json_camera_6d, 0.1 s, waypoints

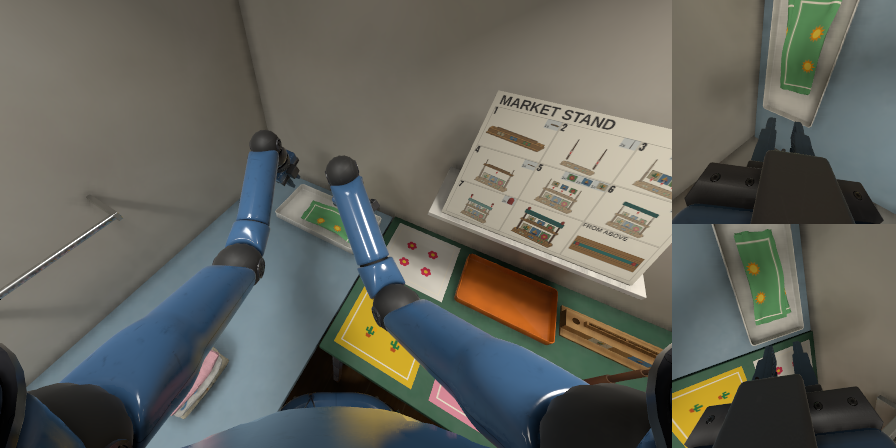R 48 -67 818, 15 24 96, 46 -88 14, 26. L -145 -150 885, 16 23 96, -46 88 -14, 24. Base. Head 0 52. Camera 856, 0 -62 -78
{"right": {"position": [0.048, -0.067, 0.818], "rotation": [-0.874, -0.421, 0.243, 0.462, -0.876, 0.141], "gripper": 0.026}, "left": {"position": [-0.145, -0.150, 0.885], "rotation": [0.875, 0.418, -0.245, -0.458, 0.878, -0.139], "gripper": 0.024}, "base": [0.000, 0.000, 0.000], "head": [0.001, 0.901]}

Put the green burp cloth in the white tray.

{"right": {"position": [0.062, -0.047, 0.801], "rotation": [-0.902, -0.374, 0.215, 0.406, -0.904, 0.133], "gripper": 0.061}, "left": {"position": [-0.154, -0.130, 0.867], "rotation": [0.902, 0.374, -0.214, -0.407, 0.904, -0.134], "gripper": 0.064}, "base": [0.000, 0.000, 0.000], "head": [0.001, 0.904]}
